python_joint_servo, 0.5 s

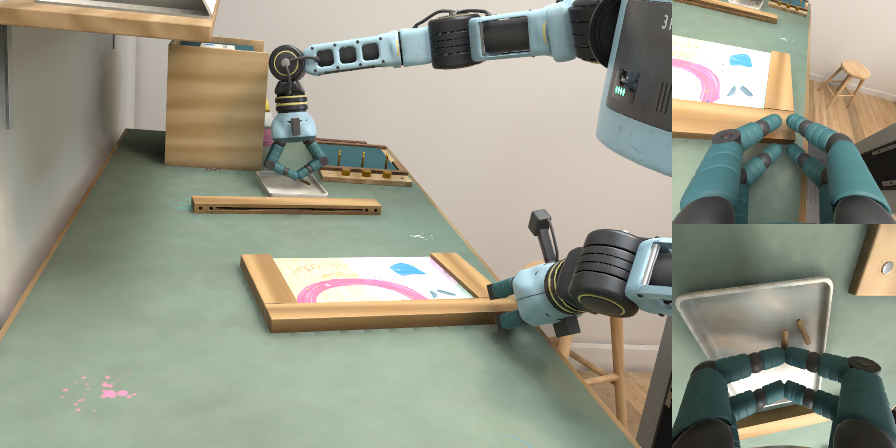R joints 68 57 -79 47 -85 86 -13, 488 -492 12, -14 18 -97, -99 -4 14, 0, tips 19 -6 109, 19 7 110, -19 6 108, -19 -5 109. L joints 8 72 -54 133 -82 29 -144, 265 67 29, 3 -84 -54, -97 -14 18, 4, tips 19 10 131, 19 -10 131, -19 -10 131, -19 10 131. Torso joints 672. Base. Camera 641 898 396, -16 -94 -31, -99 13 10
right.servo_j([1.192, 0.993, -1.386, 0.822, -1.476, 1.505, -0.234])
right.gripper.move(0.000)
right.move_thumb(0.019, -0.006, 0.109)
right.move_index(0.019, 0.007, 0.110)
right.move_middle(-0.019, 0.006, 0.108)
right.move_ring(-0.019, -0.005, 0.109)
left.servo_j([0.134, 1.265, -0.948, 2.322, -1.438, 0.507, -2.511])
left.gripper.move(0.004)
left.move_thumb(0.019, 0.010, 0.131)
left.move_index(0.019, -0.010, 0.131)
left.move_middle(-0.019, -0.010, 0.131)
left.move_ring(-0.019, 0.010, 0.131)
torso.move(0.672)
base.move(0.000, 0.000, 0.000)

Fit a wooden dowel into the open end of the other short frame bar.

right.servo_j([1.254, 1.211, -1.448, 1.364, -1.527, 1.507, -0.601])
right.move_thumb(0.019, 0.000, 0.105)
right.move_index(0.019, -0.002, 0.103)
right.move_middle(-0.019, -0.001, 0.103)
right.move_ring(-0.019, 0.002, 0.103)
left.move_middle(-0.019, -0.011, 0.132)
left.move_ring(-0.019, 0.011, 0.132)
